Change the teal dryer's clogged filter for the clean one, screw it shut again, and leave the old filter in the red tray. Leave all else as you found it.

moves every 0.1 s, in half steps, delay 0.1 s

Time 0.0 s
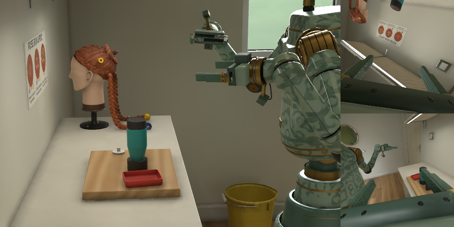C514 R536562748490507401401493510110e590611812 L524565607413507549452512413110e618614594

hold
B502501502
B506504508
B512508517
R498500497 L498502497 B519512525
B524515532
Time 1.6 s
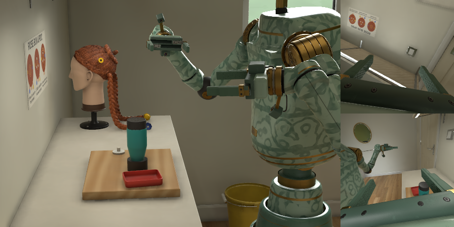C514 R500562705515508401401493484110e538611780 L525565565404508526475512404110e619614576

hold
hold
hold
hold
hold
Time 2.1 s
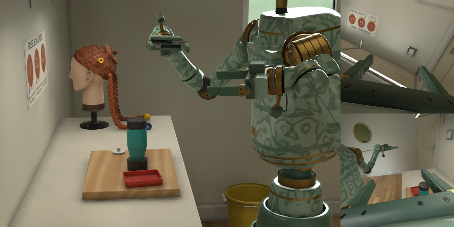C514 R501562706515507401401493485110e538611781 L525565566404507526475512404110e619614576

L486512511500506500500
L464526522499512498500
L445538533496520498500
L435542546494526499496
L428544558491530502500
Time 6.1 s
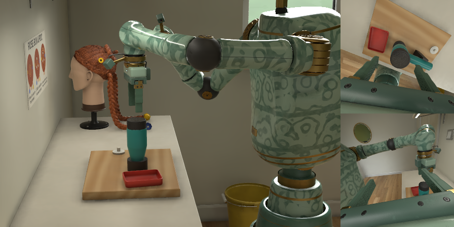C514 R501562706515507401401493485110e538611781 L474602656500600500475500597086e522551602

L501502502500500500490
L503518508
L504536512501500502496
L504548512
L503552510
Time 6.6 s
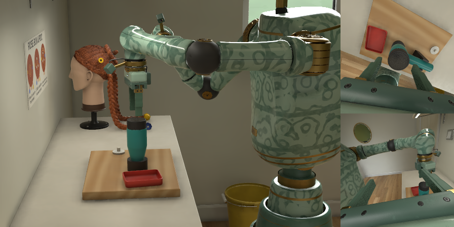C514 R501562706515507401401493485110e538611781 L474608658500600500475500597072e522555602

L502546506
L501534502
L502518499
hold
hold
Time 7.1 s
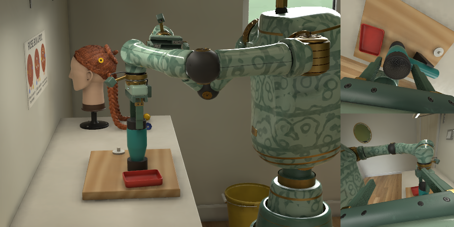C514 R501562706515507401401493485110e538611781 L475616659500600500475500597072e522560602

L500500500500500500460
L500500500500500500460
L500500500500500500460
L502500499500500500490
L503500500500500500490
L501500502500500500490
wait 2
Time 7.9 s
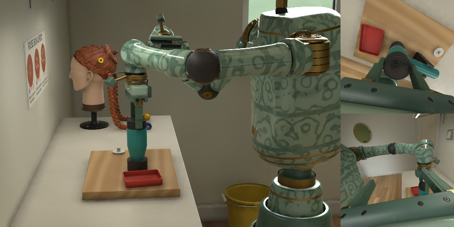C514 R501562706515507401401493485110e538611781 L475616659500600500475500597057e522560603

L502500499
hold
hold
hold
L501500502500454500500e500514503
L501500502500408500500
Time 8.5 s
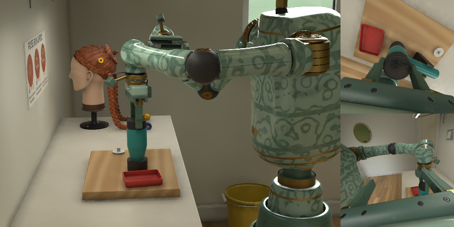C514 R501562706515507401401493485110e538611781 L475616659500600500472500596057e522561603

L500500500500388500500
L500500500500386500500e502526503
L500500500501386502500
L500500500501386502500
L500500500501386502500
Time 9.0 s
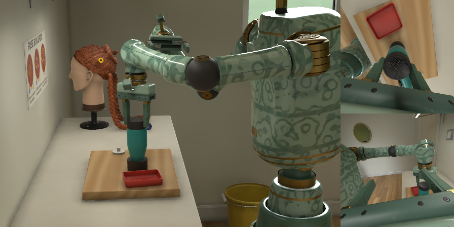C514 R501562706515507401401493485110e538611781 L475616659500600500404500528057e522567604

L501500502501386502500e502504499
L500500500501388502500
L500500500501388502500e500498497
L500500500500388503500e500498497
L500500500500388503500
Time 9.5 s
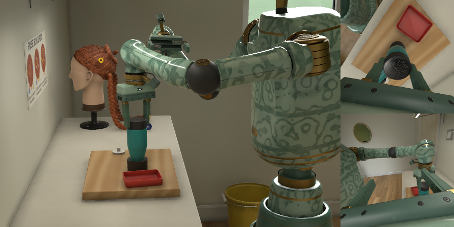C514 R501562706515507401401493485110e538611781 L475616659501600500426501432057e522567604

L500500500500386503500e500502500
L500500500500386503500e498496501
L500500500500386503500
L500500500501386502500e498500501
L500500500500388500500
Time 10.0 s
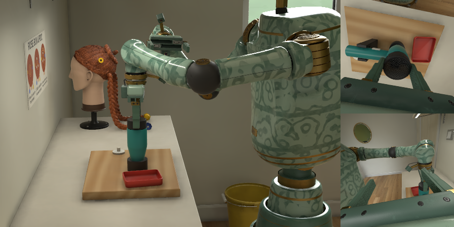C514 R501562706515507401401493485110e538611781 L475616659500600500520500402057e522568604

L500500500500388500500e498498501
L500500500498386501500e498494501
L500500500500386503500
L500500500501388502500e500502500
L500500500501388502500e500498500
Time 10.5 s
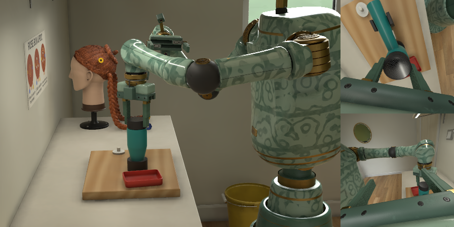C514 R501562706515507401401493485110e538611781 L475616659500600500594500466057e522567604

L500500500501386502500e500498500
L500500500501386502500e500500497
L500500500501386502500
L500500500501394502515
L500500500498432501500
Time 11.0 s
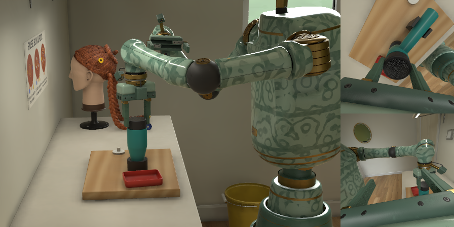C514 R501562706515507401401493485110e538611781 L475616659500600500578499562057e522569604

hold
hold
hold
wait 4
L503498500
hold
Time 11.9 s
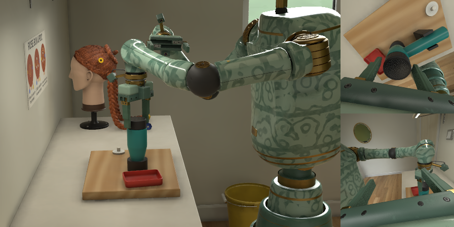C514 R501562706515507401401493485110e538611781 L475616659500600500564500577072e522569604

hold
hold
L500500500500544500500
L500500500500588500500
L502498499502608499500
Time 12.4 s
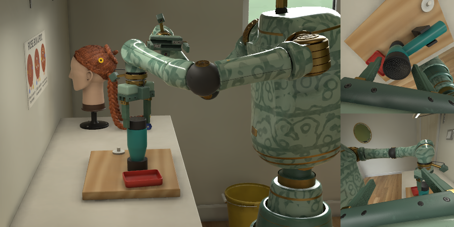C514 R501562706515507401401493485110e538611781 L475616659500600500584500554072e522567604

L502498499500608500500
L502498499500610500500
L500498500499610498500
L500498500499610498500
L501498502500610500500
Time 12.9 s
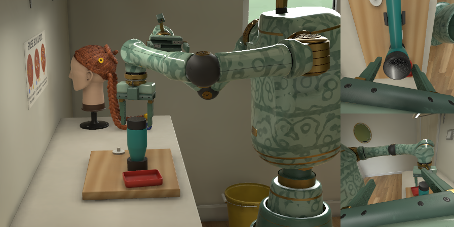C514 R501562706515507401401493485110e538611781 L475616659500600500591500458072e522561603

L502498499500610500500
L502498499500610500500
L500498500500610500500
L501500502500610500500e498490501
L500498500500610500500
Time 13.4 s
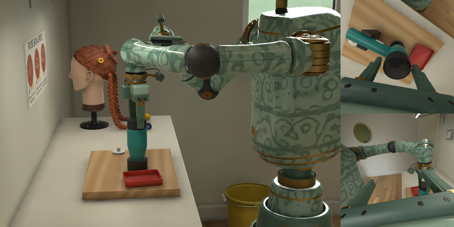C514 R501562706515507401401493485110e538611781 L475616659500600500514500401072e522556602

L500498500499610498500
L500498500499608498500
L501498502500608500500
L502498499500610500500
L502498499500610500500
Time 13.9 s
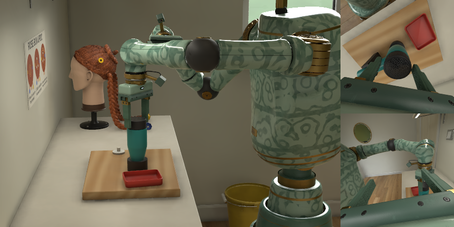C514 R501562706515507401401493485110e538611780 L475616659500600500424500435072e522552603

L502500499500610500500
L500498500500602500500
L500498500500566500500
L501498502500526500500
hold
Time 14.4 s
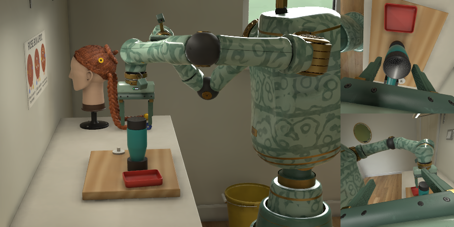C514 R501562706515507401401493485110e538611781 L475616659500600500400500498072e522549603

L502500499500498500460
L502500499500498500460
L500500500500500500460
L500500500500500500490
L500500500500492500490
L502500499500454500490
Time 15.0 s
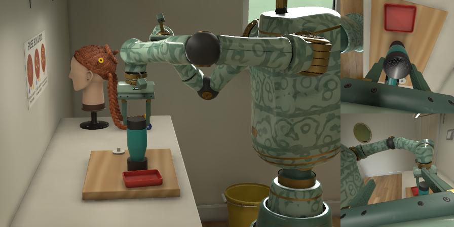C514 R501562706515507401401493485110e538611781 L475616659500600500400500498058e522549604

L502500499500412500500
L502500499501390502500e499520496
L500500500500386500500
L500500500500386500500
L500500500501386502500
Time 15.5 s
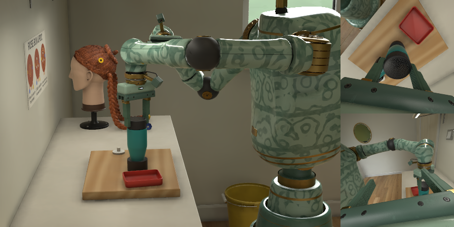C514 R501562706515507401401493485110e538611781 L475615659500600500435500424058e522553603

L502500499501386502500
L502500499501386502500
L501500502501386502500
L501500502501386502500
L501500502501386502500e500526500
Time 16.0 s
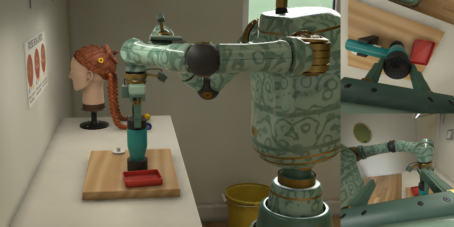C514 R501562706515507401401493485110e538611781 L475615659500600500532500405058e522557603

L500502500501386502500
L500502500501386502500
L500502500501386502500
L501502502501386502500
L500502500501386502500
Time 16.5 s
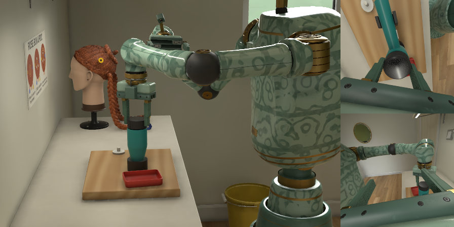C514 R501562706515507401401493485110e538611781 L475615659500600500598500479058e522562603

L500502500501386502500
L500502500501386502500
L501502502500386503500
L500502500498394501514
L500502500498432501500e502524506
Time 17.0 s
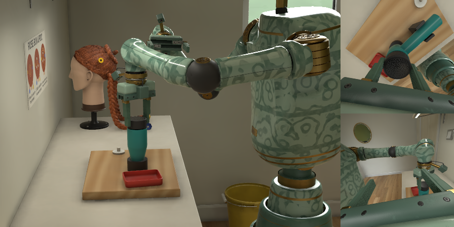C514 R501562706515507401401493485110e538611781 L475615659500600500568500573060e522568604

L501502502501472502500
L501500502
hold
hold
hold
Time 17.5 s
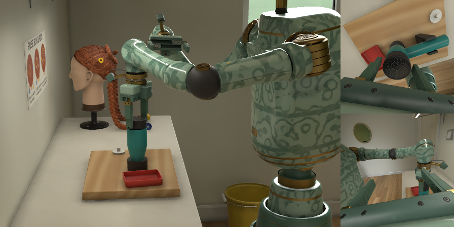C514 R501562706515507401401493485110e538611781 L475615659500600501551500586072e522570604

L500498500499548498500
L500498500499592498500
L500498500500612500500
L502498499500614500500
L502498499500614500500
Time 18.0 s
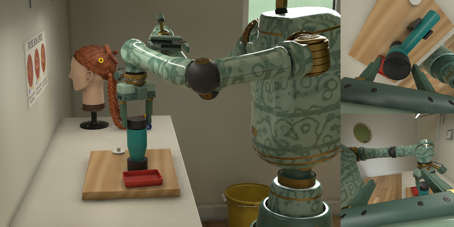C514 R501562706515507401401493485110e538611781 L475615659500600500596500529072e522565603

L500498500500614500500
L500498500500614500500
L500498500500614500500
L503498500499614498500
L502498499499614498500
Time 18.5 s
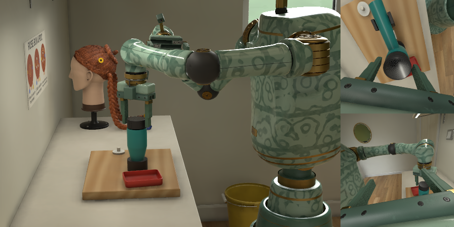C514 R501562706515507401401493485110e538611781 L475615659500600500574500433072e522559603

L500498500500614500500
L500498500500614500500
L501498502500614500500
L503498500500614500500
L502498499500614500500
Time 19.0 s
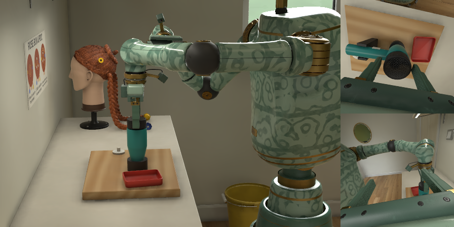C514 R501562706515507401401493485110e538611780 L475615659500600500480500402072e522554603

L500500500500614500500
L500498500500614500500
L500498500500614500500e502492499
L500498500500614500500
L500498500497606500500
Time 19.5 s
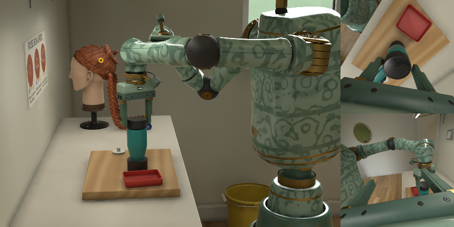C514 R501562706515507401401493485110e538611781 L475615659500600501405500468072e522550603

L503498500498568501500
L503500500500526500500
hold
L500500500500498500460
L500498500500498500460
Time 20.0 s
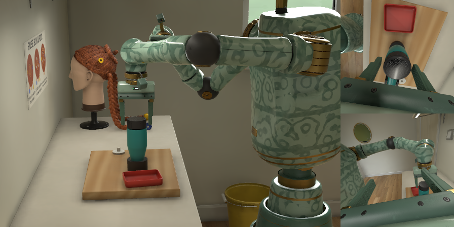C514 R501562706515507401401493485110e538611781 L475615659500600500400500497058e522549603

L500498500500500500460
L502498499500500500490
L502498499500492500490
L502498499500454500490
L500498500500412500500
L501498502501390502500
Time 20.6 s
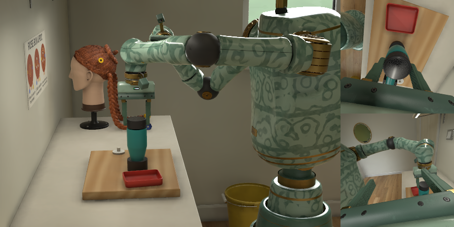C514 R501562706515507401401493485110e538611781 L475615659500600500403500476058e522550603

L501498502501386502500
L502498499501386502500
L500498500503386500500
L500498500501386502500e500524497
L501500502501386502500
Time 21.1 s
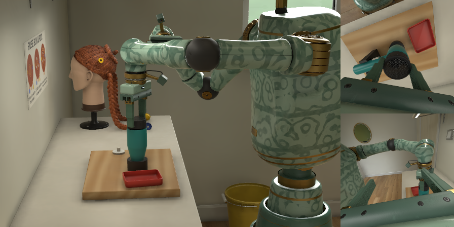C514 R501562706515507401401493485110e538611781 L475615659500600500471500404058e522554603

L503500500501386502500
L503500500503386500500
L501500502503386500500
L501500502503386500500
L501500502501386502500
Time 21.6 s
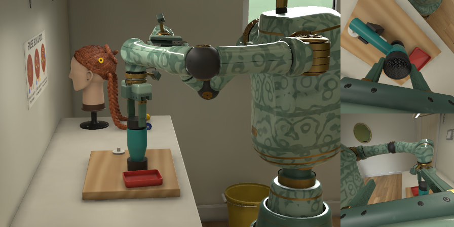C514 R501562706515507401401493485110e538611781 L475615659500600500568500426058e522559603

L501500502501386502500
L501500502501386502500
L500500500501386502500
L500500500501386502500
L500500500501386502500e502532503
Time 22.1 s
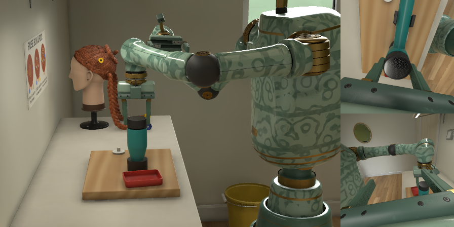C514 R501562706515507401401493485110e538611781 L475615659501600500598499521058e522564603

L500502500500386503500
L501502502501392502500
L501502502500432500500
L503502500500474500500
hold
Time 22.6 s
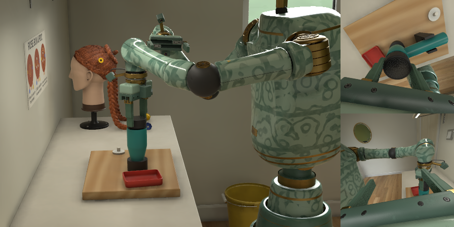C514 R501562706515507401401493485110e538611781 L475615659500600500551499586058e522569604

hold
L500494500
L500488500
L500488500
hold
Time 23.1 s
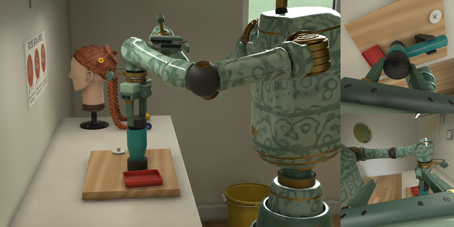C514 R501562706515507401401493485110e538611781 L475613659500600500551500586058e522568604

hold
L503498500
hold
hold
R495510486506506498496 L499472498
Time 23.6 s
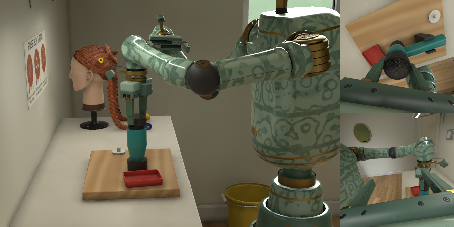C514 R501562706515507401401493485110e538611781 L475613659500600500551500586058e522568604

R486524471514514495490 L495448494500500503500
R477536455520520493500 L483442470505504514500
R471544447524524492494 L470452445509508526500
R469548441527526493500 L459466428511510534500
R469548441527526493494 L454478425512510536500
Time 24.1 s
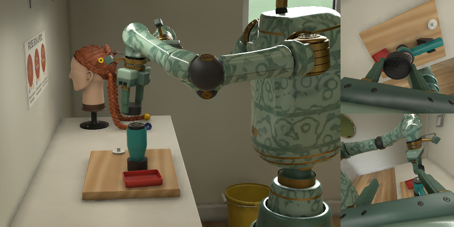C514 R495572694499524403400500501094e536610779 L469601649484599506555504584058e525564594

R470548443526528491500e475494476 L452484426512510536500
R468548444527528490494e470492470 L452484426510510537500
R468550444528528491500 L454484425510510537500
R470548445528528491493 L454482425512510536500
R471548447527528493500 L455482426512510536500
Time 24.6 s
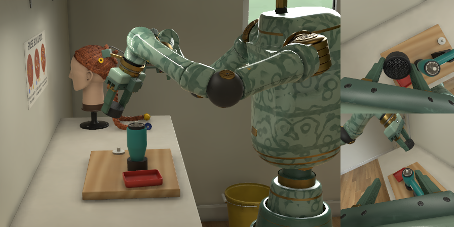C514 R486585679479547414404505526075e528607772 L456597630455587519559513579058e536572578

R471548447526528491494 L458482429509510536500
R472548446527526490500 L467484442507508530500
R472548446527526490494e453460453 L476488458505506521500
R471546447527528493500e451446457 L486492478504504512500
R471544451527526493497e452440456 L495496494
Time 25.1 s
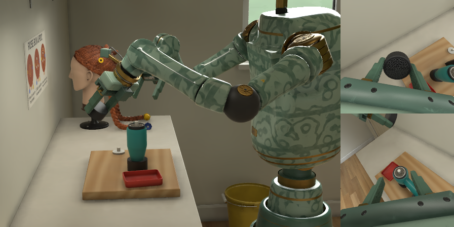C514 R478597665465567435413503549063e516598760 L447594616438573528560522577058e543578572

R479534461522522493500e462444459
R485526474515516494500e473456470
R492514486508510497500
hold
hold
